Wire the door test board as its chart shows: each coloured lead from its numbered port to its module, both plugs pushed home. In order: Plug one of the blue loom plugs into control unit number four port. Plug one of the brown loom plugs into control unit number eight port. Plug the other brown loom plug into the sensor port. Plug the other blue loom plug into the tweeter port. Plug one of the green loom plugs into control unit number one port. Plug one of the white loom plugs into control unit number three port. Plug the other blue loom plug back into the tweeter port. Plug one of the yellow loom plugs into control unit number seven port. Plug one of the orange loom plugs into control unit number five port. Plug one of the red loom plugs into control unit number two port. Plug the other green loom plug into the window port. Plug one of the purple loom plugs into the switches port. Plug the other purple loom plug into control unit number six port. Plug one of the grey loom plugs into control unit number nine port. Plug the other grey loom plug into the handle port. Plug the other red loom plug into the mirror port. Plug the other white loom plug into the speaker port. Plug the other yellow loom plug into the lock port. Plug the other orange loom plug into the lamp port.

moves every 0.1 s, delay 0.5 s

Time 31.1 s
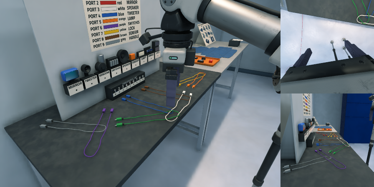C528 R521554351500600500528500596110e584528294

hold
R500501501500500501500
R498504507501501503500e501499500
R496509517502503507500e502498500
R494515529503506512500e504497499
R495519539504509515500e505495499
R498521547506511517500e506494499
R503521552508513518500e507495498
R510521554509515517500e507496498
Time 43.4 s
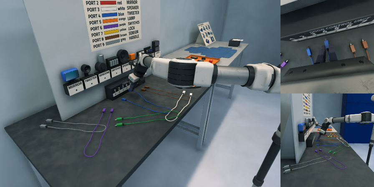C528 R483614482464589529562500578012e533548379

R500499506505500506500
R498499506504500505500e500498498
R495499505502500502500e500499504
R494499505e501499505
R495501505
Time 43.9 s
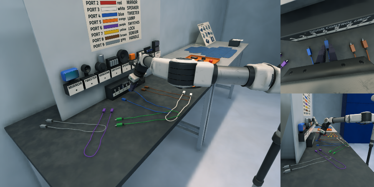C528 R483614481464589529562500578012e533548379

R496500504
R497500503
hold
R498500501
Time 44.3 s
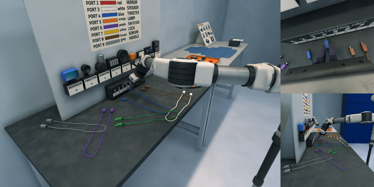C528 R482613484458585533562500578012e533548379

hold
hold
R496500503
R494500505
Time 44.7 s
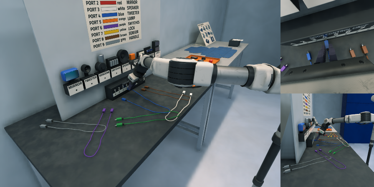C528 R480613485459585533562500578012e533549381

R493500506
R492500506
hold
R495501504
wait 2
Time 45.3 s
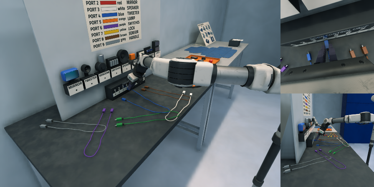C528 R480613486459585533562500578012e534549382

R494501504
R493501505
hold
hold
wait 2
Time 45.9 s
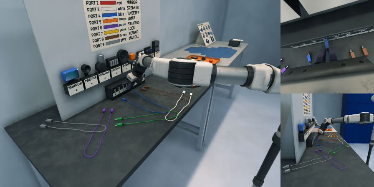C528 R479613486459586532562500578012e534549383

R493501505
hold
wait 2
R498500501
R501500499
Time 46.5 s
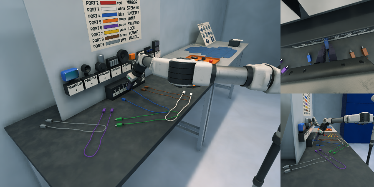C528 R479613486460586532562500578012e534550384

hold
R501500499
hold
hold
R501500499500500500515
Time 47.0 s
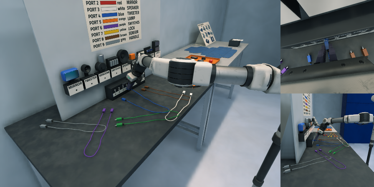C528 R478613487459585532562500578012e534550383

hold
hold
hold
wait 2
R502493499
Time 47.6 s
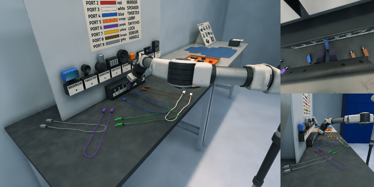C528 R479613487458584534562500578012e534550382

R506482496
R512469492e500478488
R518460489500499500500e501472484
R525465498499496499500e503474496
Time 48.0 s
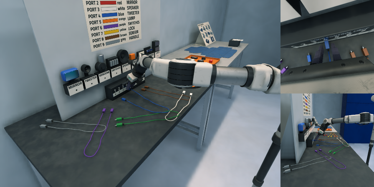C528 R479613486458584534562500578027e534550382

R533485515498491498500e505484519
R538503531498488497500e507493538
R537511536498487497500
R533511533498488497500
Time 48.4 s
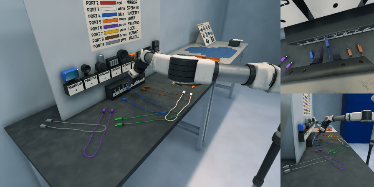C528 R482604484458584534562500578027e534545379

R530511529498490497500
R523512522499492498500
R515514515499495499500e507505521
R507513507500497499500e504503512
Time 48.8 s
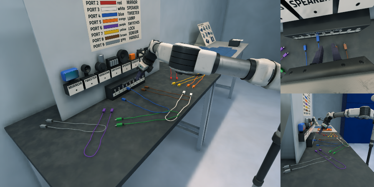C528 R496599492457586526551500586027e535538384

R503510503
R500507500500500500500
hold
R500502500
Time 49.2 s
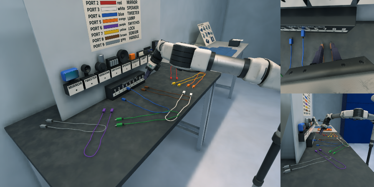C528 R506603502457588519540500592027e539541401

hold
hold
hold
R501512500500505500500
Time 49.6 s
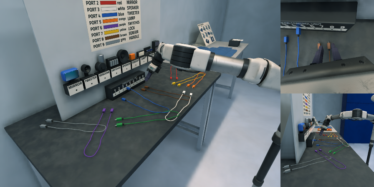C528 R507608504457588518538500593027e540542404

R501524500500510500500
R501528500500510500500
R500523500500506500500
R501517500500503500500e499508499
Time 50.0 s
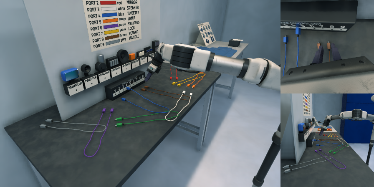C528 R507608504457588518538500593027e540542404

R500512500e500503501
R500507500
R500504500
R500502500
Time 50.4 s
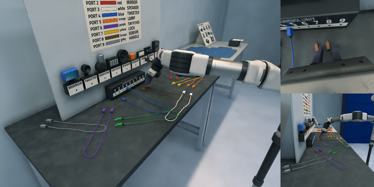C528 R508617504459588522548500588027e538547402

R500501500
hold
hold
hold
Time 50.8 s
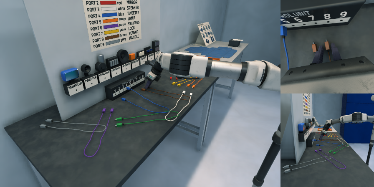C528 R508621504459588523549500587027e538549402

R500500500500500500473
hold
hold
hold
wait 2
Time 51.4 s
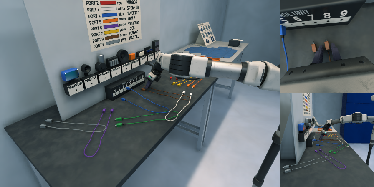C528 R508622504459588523549500587027e538549402

R500495500
R500485500
R500475500
R500470500
R500475500e501486498
R500486500e501491501
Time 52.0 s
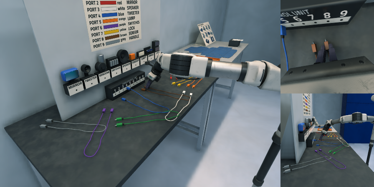C528 R508622504459588523549500587012e538549402

Re501495501
hold
hold
R501491501500503500500
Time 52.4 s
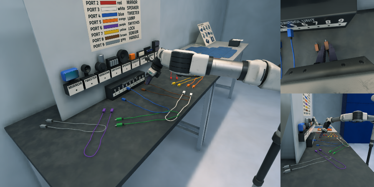C528 R508615504459588523549500587012e538546401

R501483501500506500500
R500484501500509500500
R499493502500511500500
R496507506500509500500
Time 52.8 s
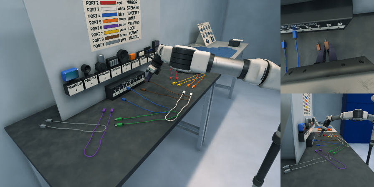C528 R508610504459588523549500587012e538543401

R492520508
R492523507
R494518505e502507506
R497511503e501505503
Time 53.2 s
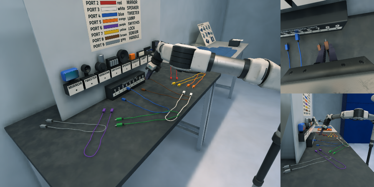C528 R508605504461588526556500583012e538541399

R498506501e500504501
R499504500e500501500
hold
hold
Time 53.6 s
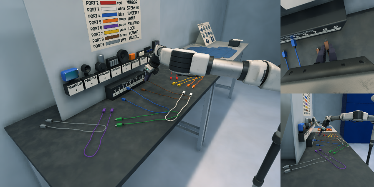C528 R506611507463589529562500578012e538546400

hold
hold
hold
R498500506
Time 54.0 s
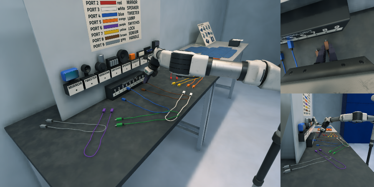C528 R504614507463588529562500578012e538547402

R495500511
R494500511
R493500507
R494500505501501500500
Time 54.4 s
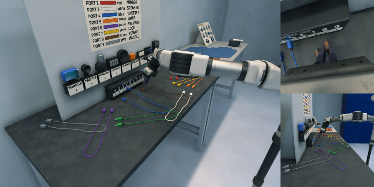C528 R505614507463588529562500578012e538547402

R495500504
R496500503
R497499503
R498499502
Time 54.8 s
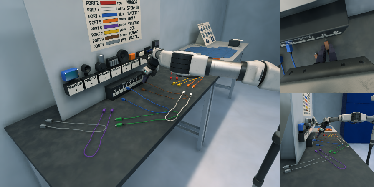C528 R503614511463588529562500578012e539549405

hold
hold
R496499503
R494499505
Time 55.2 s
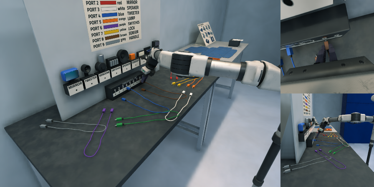C528 R501614512464589529563500578012e540550407

R493500506
R492500507
R493500506501500501500
hold
hold
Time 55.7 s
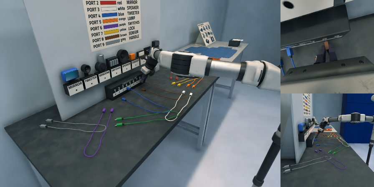C528 R500614513464589529563500578012e540550407

R498500502
R501500499
R501500498
hold
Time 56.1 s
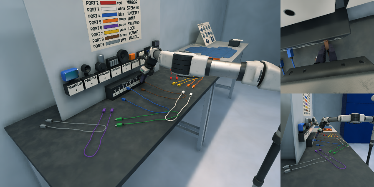C528 R499614513465589528562500578012e541551409

hold
R501500499500500500515
hold
hold
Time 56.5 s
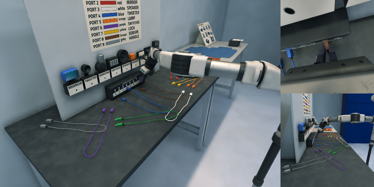C528 R499614513463588529562500578012e541551408

hold
hold
hold
R501498500
R504489498e499491498
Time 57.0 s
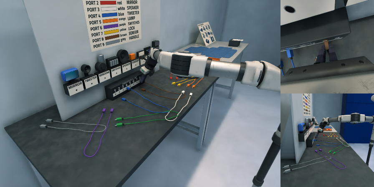C528 R499614513463588530563500578012e540551408

R507478495e498483493
R511467490e496479487
R513463485e495477482
R508474476e493480474
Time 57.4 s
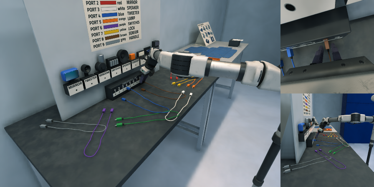C528 R500614513463588530563500578027e540551407

R500491468499502500500e491488467
R493506467499503499500
R490512471500503499500
R493517481
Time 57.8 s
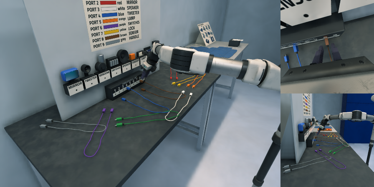C528 R503606511463588530563500578027e540545404

R496517491
R500513498
R499508499
R499504499
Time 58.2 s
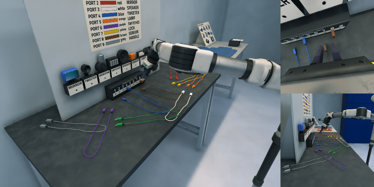C528 R503601498464588530565500576027e536540392

hold
R500501500
hold
hold
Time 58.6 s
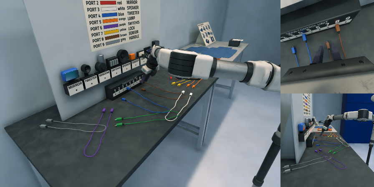C528 R502607494465588531565499576027e535543387

R500513500500499500500e500503503
R500525500500498501500e500507503
R500528501
R500523501500499500500
R500516500
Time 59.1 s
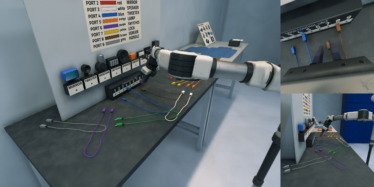C528 R502608494465588531565500576027e535544387

R500512500
R500508500
R500505500
hold
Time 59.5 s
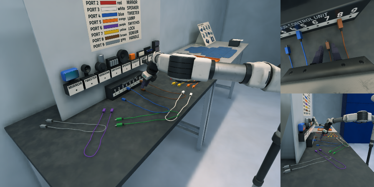C528 R502617494464588530564500577027e535547388

hold
hold
R500500500500500500473
hold
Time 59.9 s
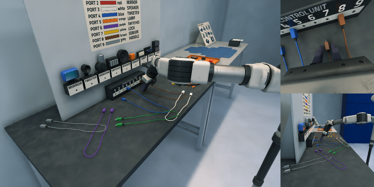C528 R502621494464588530564500577027e535550389

hold
hold
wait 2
R500495500
R500486500
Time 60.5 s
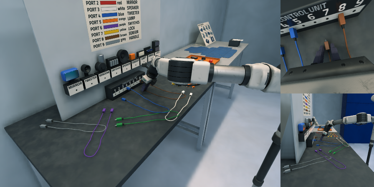C528 R502622494464588530564500577023e535550389

R500476500e501484497
R500469500
R500474500
R500487500
R500497500
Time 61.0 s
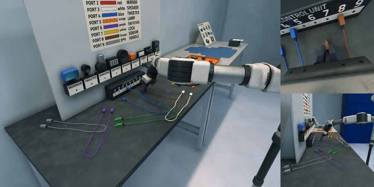C528 R502620494464588530564500577012e535550389

hold
hold
R501484502
R504468505
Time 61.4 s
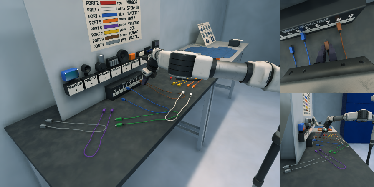C528 R502610494464588530564500577012e535544388

R507455508500499500500e505477507
R510452511e507474510
R511450513e508475512
R509455514e509479514
R498474517500499500500
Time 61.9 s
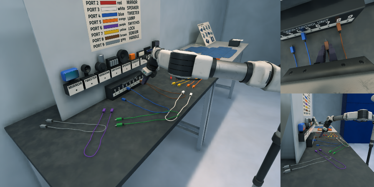C528 R502608495464588530564500577012e535543388

R488495519
R484509517
R485510513
R490507508
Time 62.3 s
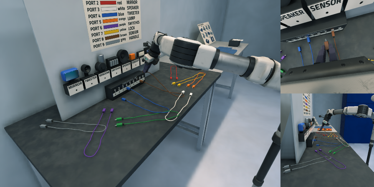C528 R505588499463588530563500578012e537533391

R493504505
R497502503
R498501502
hold
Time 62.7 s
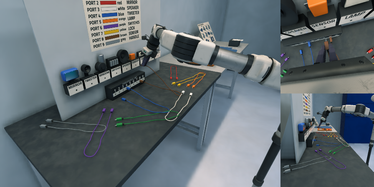C528 R502583506464588529562500578012e540533399

hold
hold
R497500506
R493501511
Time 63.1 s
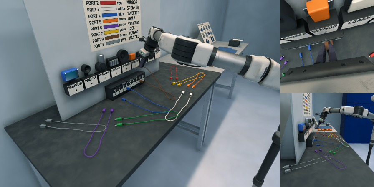C528 R499585508463588529562500578012e540535403

R493502511
R493501507
R494499505
R495499504
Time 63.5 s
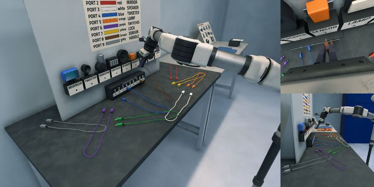C528 R499585509463588529562500578012e541536403

R496501504
R496500504
hold
hold
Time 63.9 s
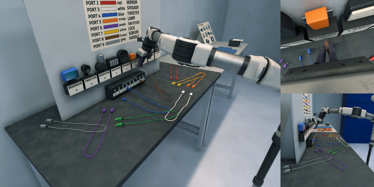C528 R495586513463588529562500578012e542537408

hold
R495500504
R493500506
R492500507
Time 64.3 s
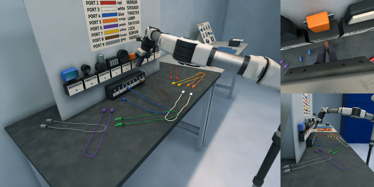C528 R494585513464589529562500578012e543538410

R493500506
R493500506
R492500506
hold
hold
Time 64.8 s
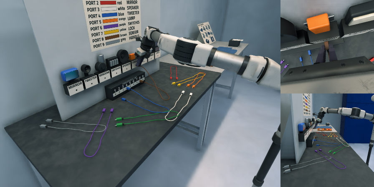C528 R494585514464589528562500578012e544539412

R497500503e498495494
R501500500
R502500499
hold
